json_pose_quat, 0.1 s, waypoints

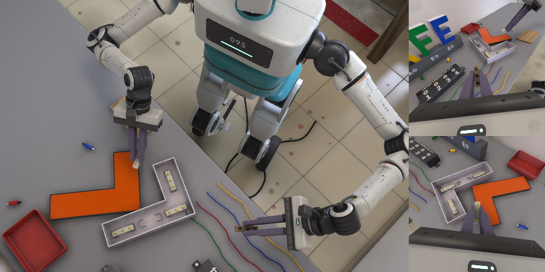R 519 -116 100, 55 21 -81, 28 -96 -6, 15. L 541 267 138, 42 -70 -58, -86 -51 -1, 15. Base. Camera 737 238 1222, -31 -18 -93, -51 86 0
{"right": {"position": [0.519, -0.116, 0.100], "rotation": [0.071, -0.943, -0.127, -0.300], "gripper": 0.015}, "left": {"position": [0.541, 0.267, 0.138], "rotation": [0.225, 0.771, -0.442, 0.400], "gripper": 0.015}, "base": [0.000, 0.000, 0.000]}

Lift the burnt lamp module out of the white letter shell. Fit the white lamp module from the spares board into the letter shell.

{"right": {"position": [0.530, -0.107, 0.100], "rotation": [0.061, -0.947, -0.084, -0.304], "gripper": 0.000}, "left": {"position": [0.539, 0.273, 0.138], "rotation": [0.228, 0.768, -0.445, 0.400], "gripper": 0.000}}
